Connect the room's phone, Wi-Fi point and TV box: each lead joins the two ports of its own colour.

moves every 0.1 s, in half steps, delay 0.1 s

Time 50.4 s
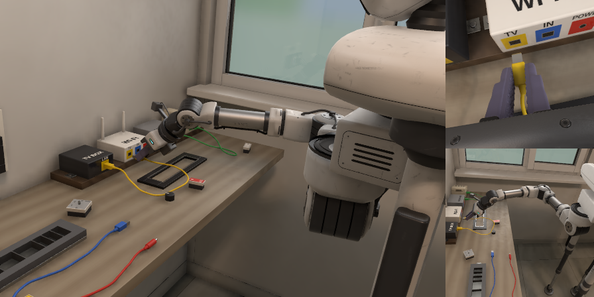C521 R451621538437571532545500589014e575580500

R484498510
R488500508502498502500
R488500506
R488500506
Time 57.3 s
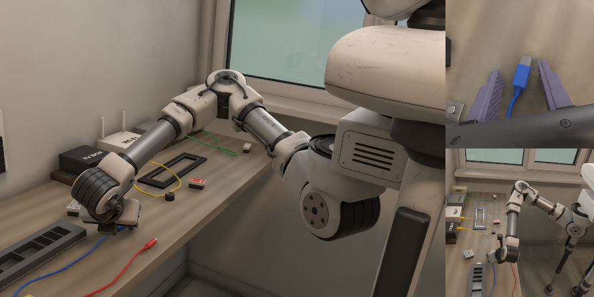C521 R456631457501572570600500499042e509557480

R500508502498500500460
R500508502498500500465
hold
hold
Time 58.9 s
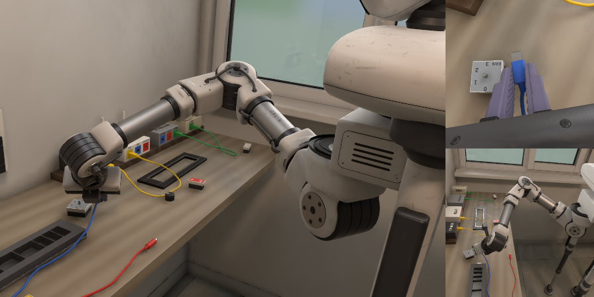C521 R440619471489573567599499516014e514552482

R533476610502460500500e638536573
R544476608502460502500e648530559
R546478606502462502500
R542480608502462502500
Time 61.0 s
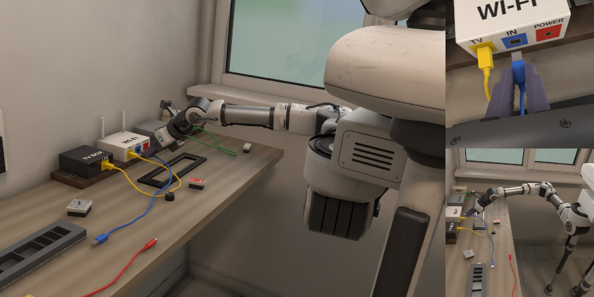C521 R455621547436570533546500589014e577575499

R488500504500498502500
R490500506
R488500508
R484500508502500500500
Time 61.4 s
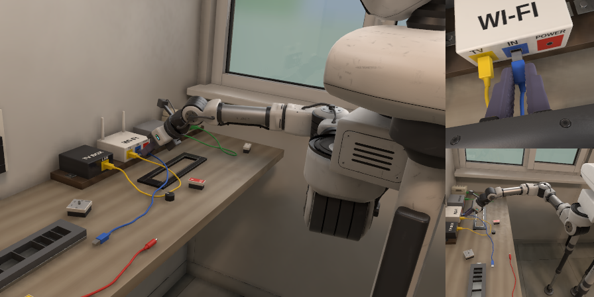C521 R452620548435569532545500589014e575576500

R482502508
R480502510502500502500
R478502510
R480502510
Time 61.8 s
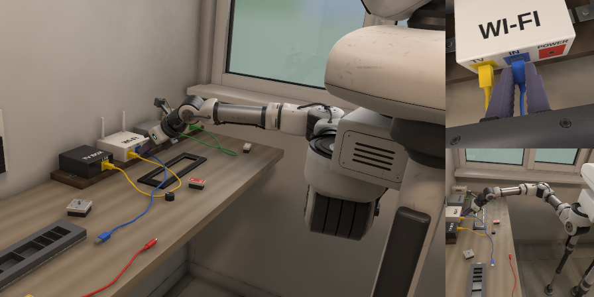C521 R450620550436569533545499589014e572576500

R480502510502502504500
R480502512
hold
hold
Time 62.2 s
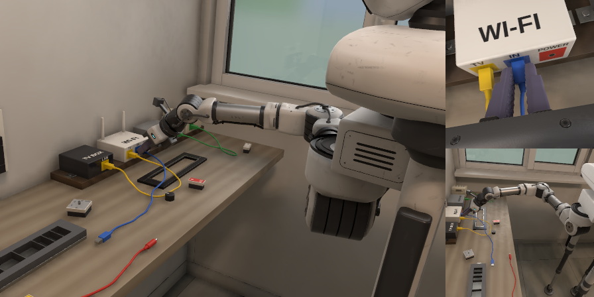C521 R449620550436570533545500589014e571576500

R488502506502500504500
R494502502502500502500
R498502500
R502502498
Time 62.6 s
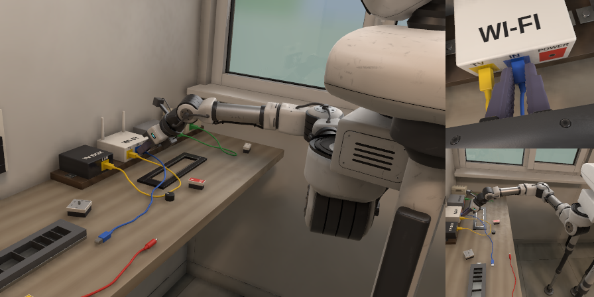C521 R449620550436570532545500589014e571576500

hold
hold
R502500498498500498514
hold
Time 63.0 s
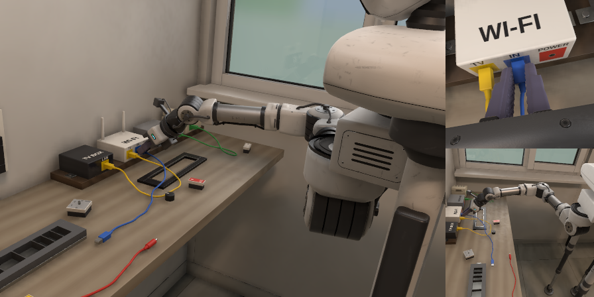C521 R449620550435569533545499589014e572576500

hold
R502502498500500500500
R502500498
hold
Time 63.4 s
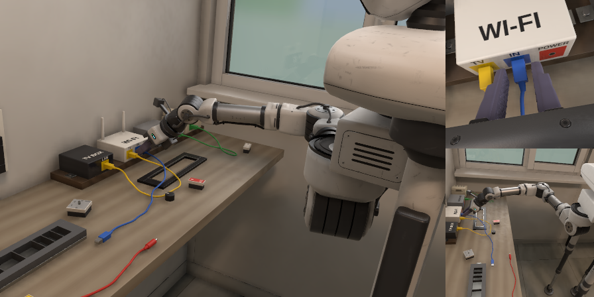C521 R450620550436569533545500589028e572576500

hold
hold
R508480496
R518460488500498500500
R526442472500492500500
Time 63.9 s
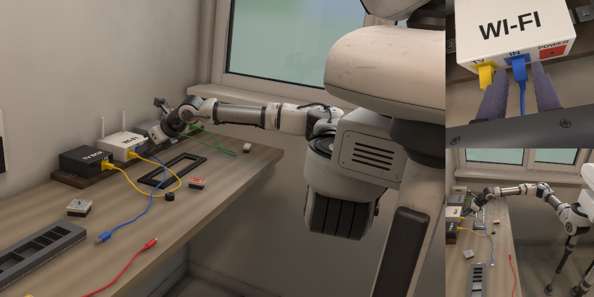C521 R450619549436569533545500589028e572576500

R524444452498484500500
R512466432498472500500
R500490420500464498500
R494504414500460498500
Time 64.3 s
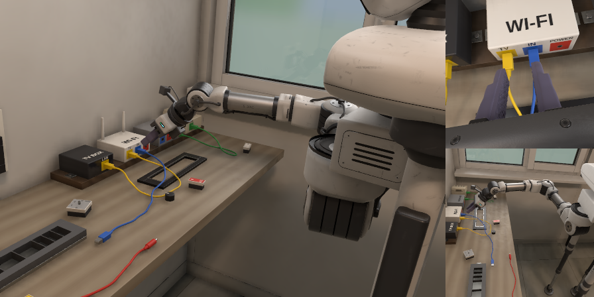C521 R455609540433569526535500594028e580572498

R494506412498458498500
R496506412498458500500
R496506412498458500500
R496506410500460500500
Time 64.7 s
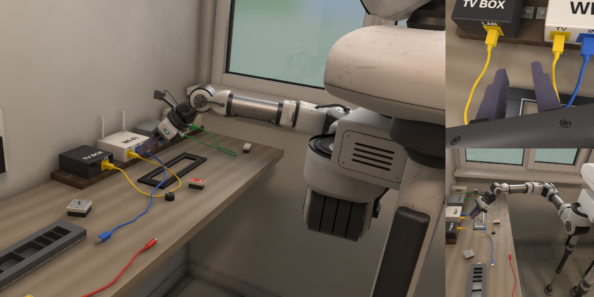C521 R454610523429570506508499600028e582577498

R496506410500460498508
R496504412498458498500
R498506412498458498500
R500506412498458500500
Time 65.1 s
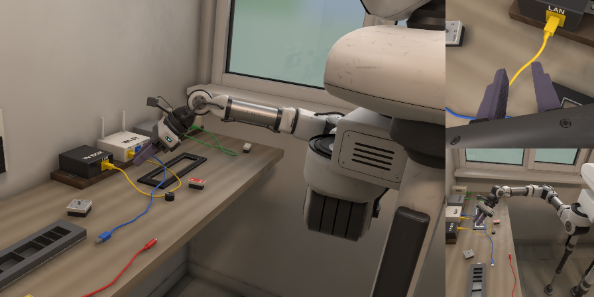C521 R453611505431571486479499598028e582582499

R500504412500460500500
R498506414500460500500
R498506414500460500500
R500506412498458500500
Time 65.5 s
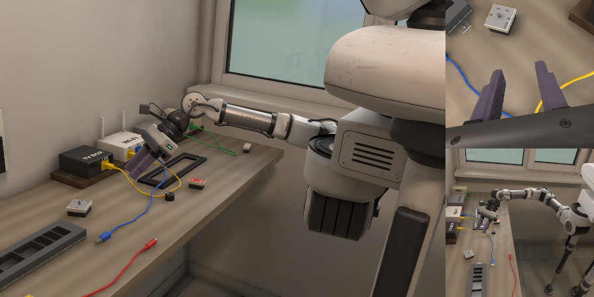C521 R453612487438571467453499588036e578587500

R502504412498458500500
R502504414500458500500
R502506416500460500500
R500508418500462500500
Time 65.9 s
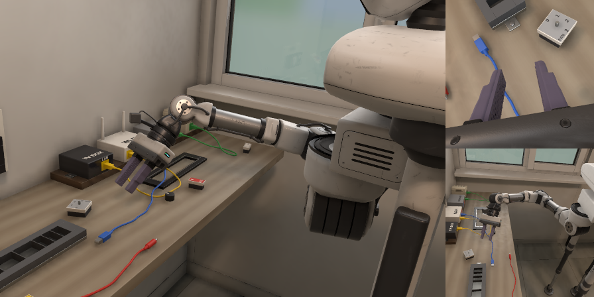C521 R454613471448571452432500573036e571591501

R500514424498466500500
R498522440498476500500
R496530460500486498500
R496520482
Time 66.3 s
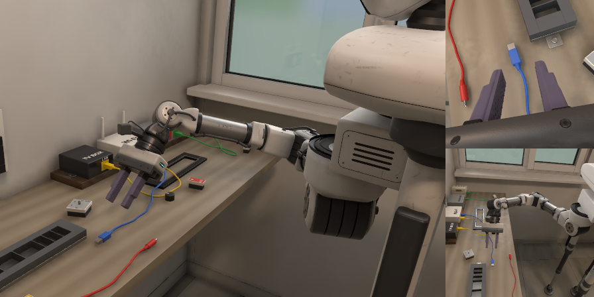C521 R454616454463571440415500553036e563594501

R498508494500498500500
hold
hold
hold
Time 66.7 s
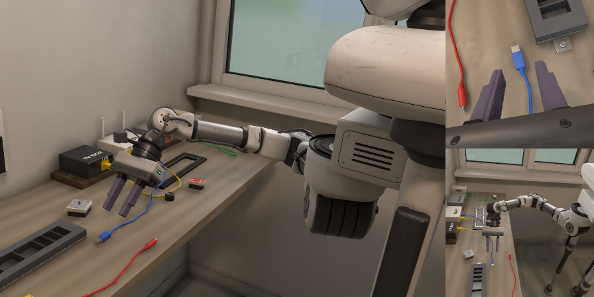C521 R453619452464571439414500550036e561595501

hold
R492510486500504500500
R486524470500508500500
R482536462500510500500
R484540466500510500500
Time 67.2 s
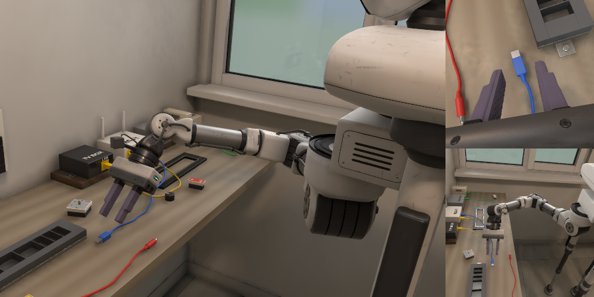C521 R451622448462571440415500553036e560595501

R490538476
R494532488500504500500
R498520496
R500510500
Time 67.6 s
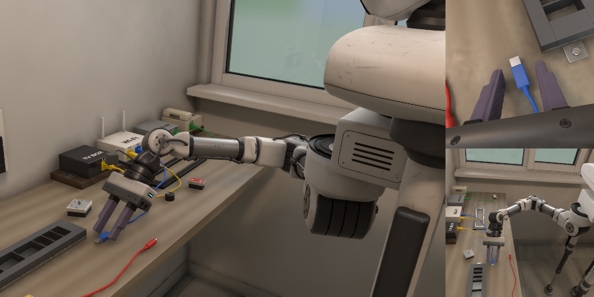C521 R449629444460571442418500557036e559598501

hold
hold
R500502500500500500464
hold
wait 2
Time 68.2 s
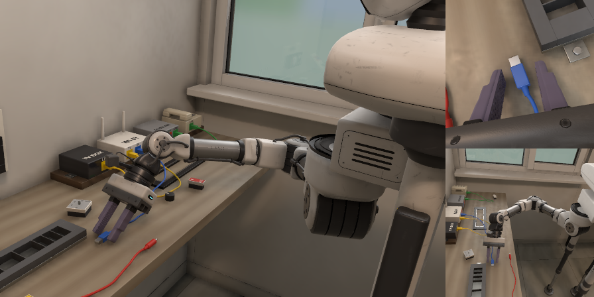C521 R449630444459570442418499557036e559599500

hold
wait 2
R500502500
hold
hold
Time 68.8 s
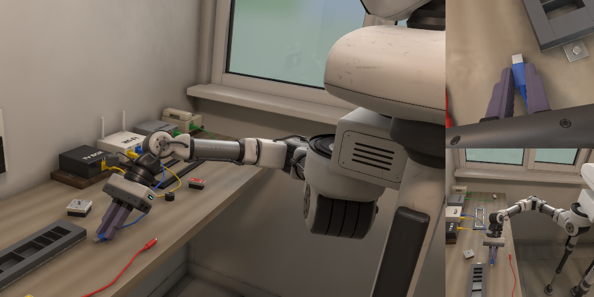C521 R449630444459570442418500557014e559599500

R500480502
R498454506500502498500
R492424516500510500500
R486406528500516500500
R482396540500522500500
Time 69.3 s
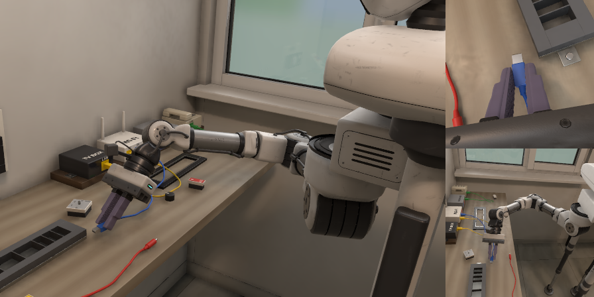C521 R449622445459571443419500559014e559594501

R480392548500526500500
R480392552500530500500
R482394556500530500500
R490402568500532500500
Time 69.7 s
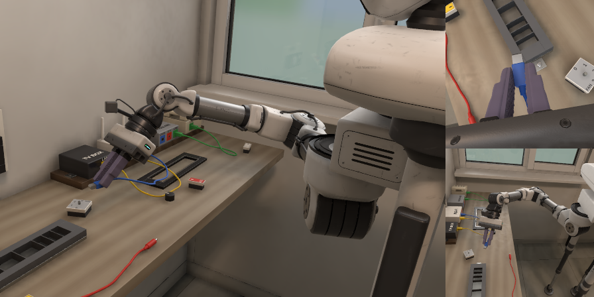C521 R445600454450571451430500572014e560581502

R500410580500534500500
R514424592500536500500
R526436600502536500500
R536452606502536500500
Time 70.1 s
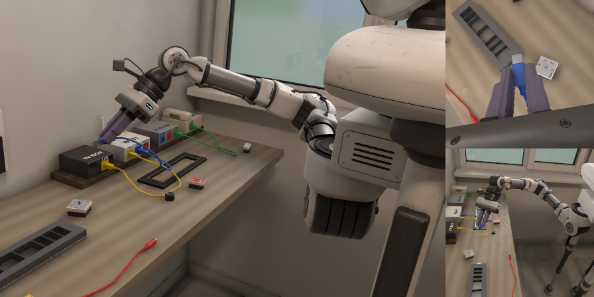C521 R445582469440571464449501586014e565569500

R542464608500534498500e556470486
R547478610500532498500
R551488610500530498500
R553496610502530498500
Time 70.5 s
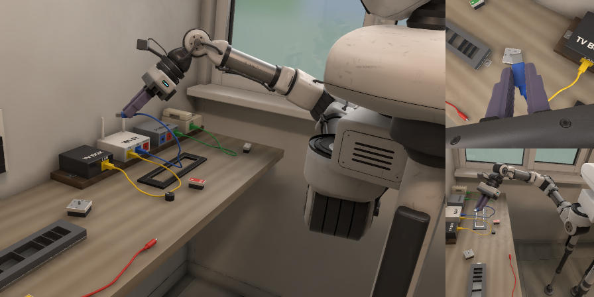C521 R453574491434572479471501596014e576563497

R553502610502530498500
R551508612502530498500
R547518612500530498500
R541526612500530500500
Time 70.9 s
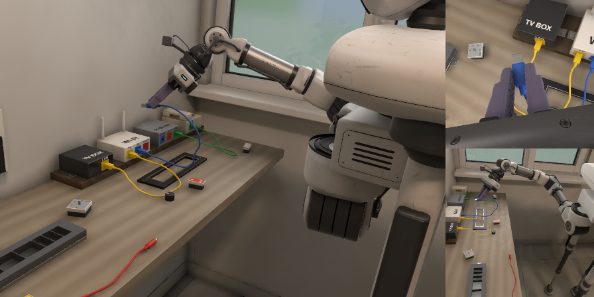C521 R463574513431573494491500600014e585563495

R535534612500530500500
R529546610500530500500
R522556606502528500500
R512566600502526500500
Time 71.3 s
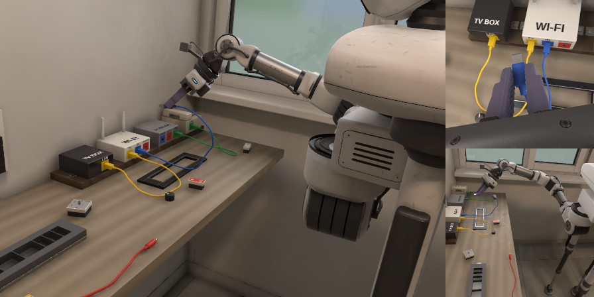C521 R471580536432573508512501599014e588565495

R504572596502524500500
R500580590502524502500
R498584588502522502500
R494584584502522502500
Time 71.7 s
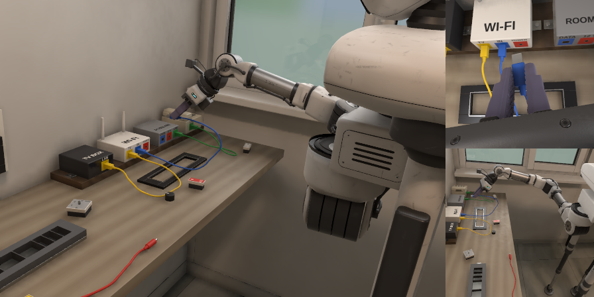C521 R472594556434572520529500596014e585571497

R492582578502520500500
R492578562502516500500
R490572548502512502500
R490562530
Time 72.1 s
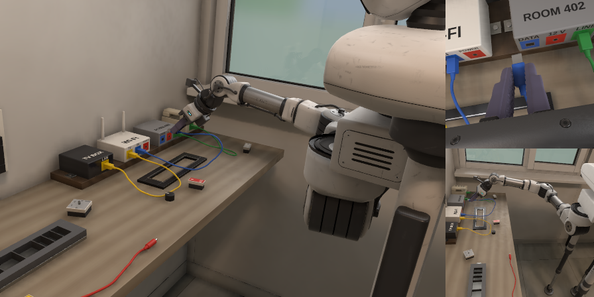C521 R471610572436571529542500591014e578579499

R490546514
R494526504
hold
hold
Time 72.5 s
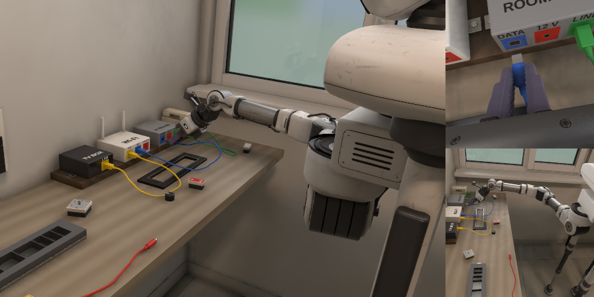C521 R470620577436570532544500590014e575584500

hold
R492498502
R486496506
R484496506
R486498506
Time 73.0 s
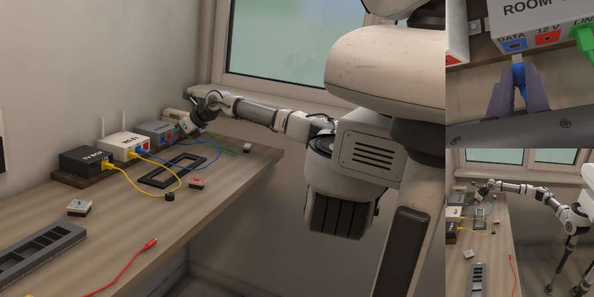C521 R468620577436570531544500590014e574584500

R488500506500502502500
R486500506
R484500508
R482502508
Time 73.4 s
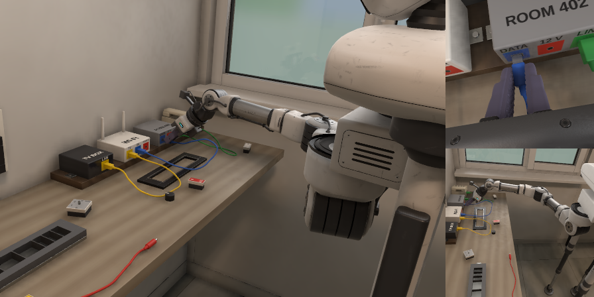C521 R466620579436570532545500589014e571584501

R478502510502500502500
R476502510
R476502512
R478502510504500504500
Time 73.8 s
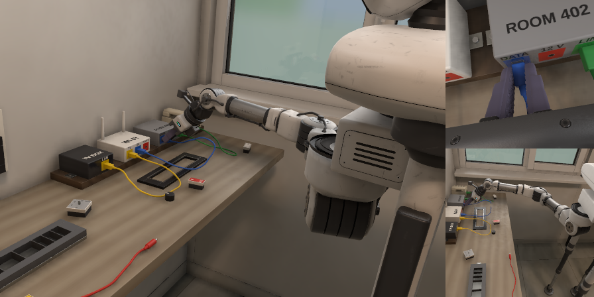C521 R464619580436570532545500589014e567584501

R478502510
hold
hold
R486502506502500504500
R494502502502500502500
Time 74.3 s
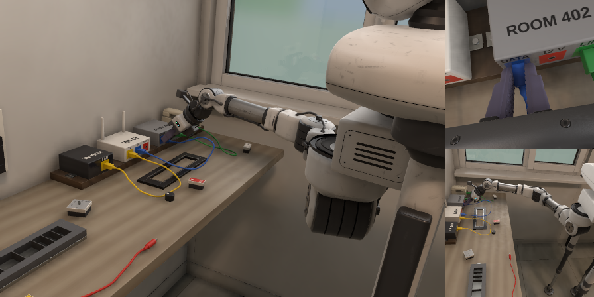C521 R463619580436570532545500589014e567584501

R498502500
R500500498
R500500496500500500500
hold
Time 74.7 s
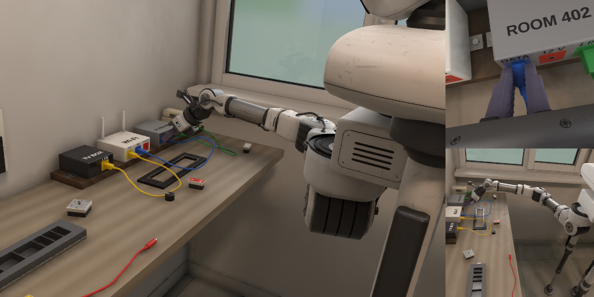C521 R463620580436570532545500589014e568584501

hold
R500500498500500500514
hold
hold
hold
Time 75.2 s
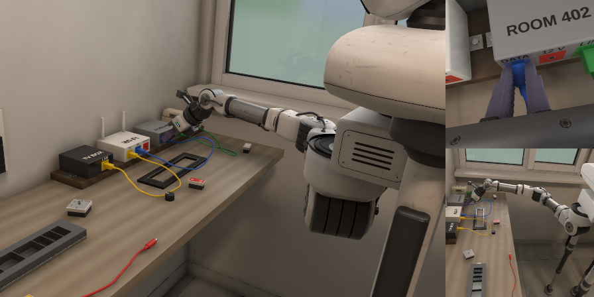C521 R463620580436570532545500589014e568584501

hold
R502500498
hold
hold
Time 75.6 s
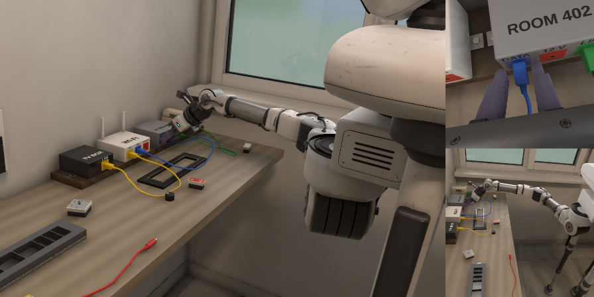C521 R464620579436570532545500589028e568584501

hold
R510482496
R518460490
R526442474500504500500
R526444454500508500500
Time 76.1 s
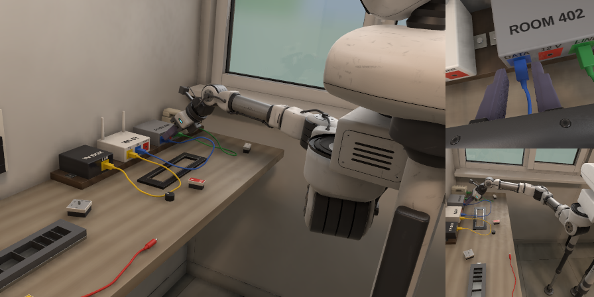C521 R466614578436570532545500589028e570582501

R518462426500516500500
R510484406500524500500
R502498392500528500500
R503502390498528500500
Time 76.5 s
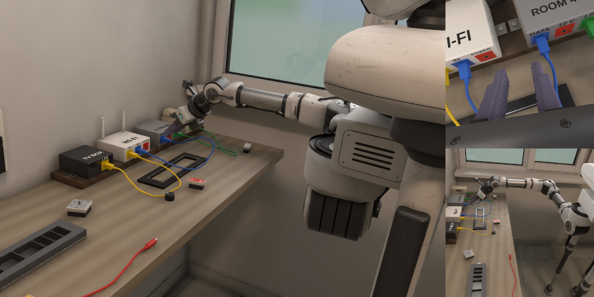C521 R469609562441570540556500583028e582571498

R503500390498528500500e518436478
R503502390498528500500
R501502388498528500500
R501502388498528500500e486500504
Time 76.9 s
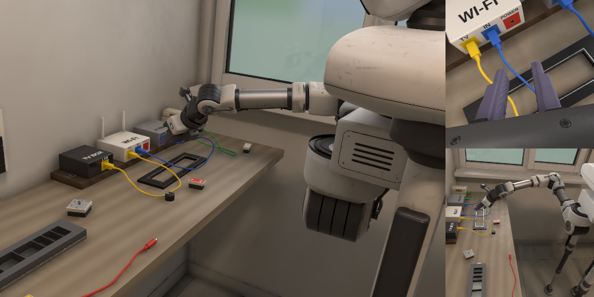C521 R470610539450571550571500570028e587559493

R501502388498528500500e478508510
R501504388498528500514e464492508
R501502388498528498500e448480508
R501502386498528498500e438508518
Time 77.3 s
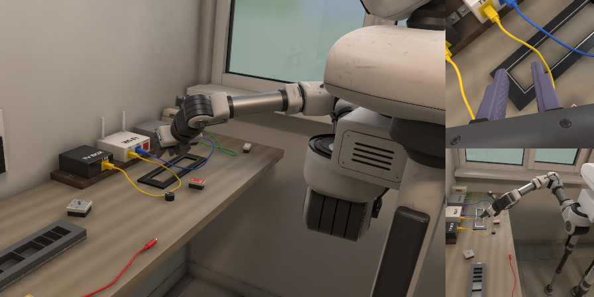C521 R471611516461571558583500555028e583557494

R503504386498528500500e424512518
R503506384498528500500
R503504384498528500500
R503506384498528500500
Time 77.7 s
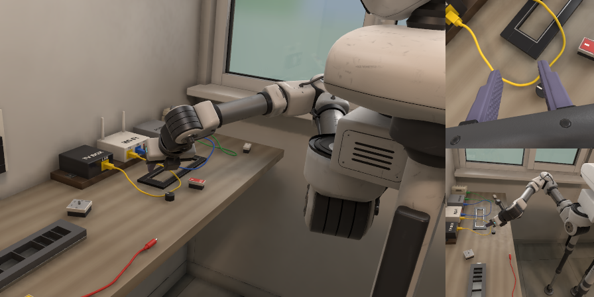C521 R472611493473572564592500538042e569557497

R503506384498530498500e376470483
R503506384498530498500e368468471
R503504384500528498500
R503504384500528500500
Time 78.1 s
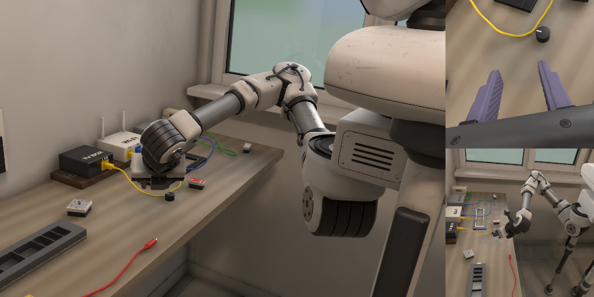C521 R473612470486572568598500519042e545551494

R503504382498528500500e370488445
R503506384498528498500e378480433
R503508390500526498500e392462420
R502514402500524500500e408474424
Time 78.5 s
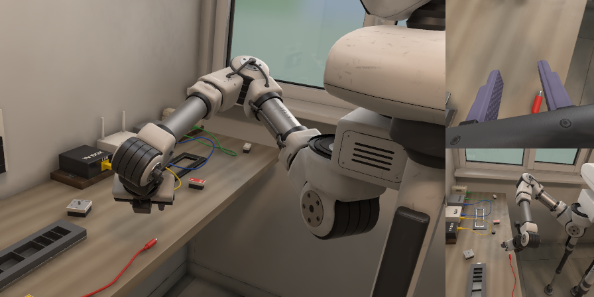C521 R473613447500572569600500500042e519549484

R502522430498518500500e436494448
R502528460498510500500e460512476
R502522486e480514492
hold
